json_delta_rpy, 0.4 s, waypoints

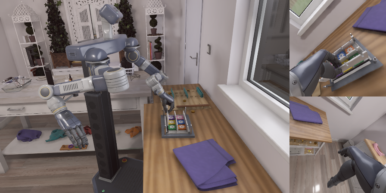R 140 -528 253, 0 0 -100, 96 -27 0, 96, tips 15 -12 123, 21 106 124, 4 106 125, -13 107 122, -28 104 102. L 385 70 126, -7 -2 -100, -94 -33 7, 1, tips 15 -39 124, 24 -54 126, 6 -55 125, -10 -42 56, -22 -42 51. Base. Camera 715 -1077 755, -36 84 -40, 93 37 -5

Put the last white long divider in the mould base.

{"right": {"position": {"x": -0.5, "y": 1.3, "z": 0.8}}, "left": {"position": {"x": -0.8, "y": -2.7, "z": -30.6}, "rotation": {"roll": -0.4, "pitch": 0.2, "yaw": -0.5}, "grip": 0.00, "thumb": {"thumb_x": 3.0, "thumb_y": -22.0, "thumb_z": -9.0}, "index": {"index_x": -2.9, "index_y": 11.4, "index_z": -4.5}, "middle": {"middle_x": -0.6, "middle_y": 9.5, "middle_z": -5.0}, "ring": {"ring_x": -0.5, "ring_y": 0.5, "ring_z": 0.7}, "little": {"little_x": 0.5, "little_y": 0.4, "little_z": 0.2}}, "base": {"forward": 0.0, "left": -0.1, "turn_left": 0.0}}
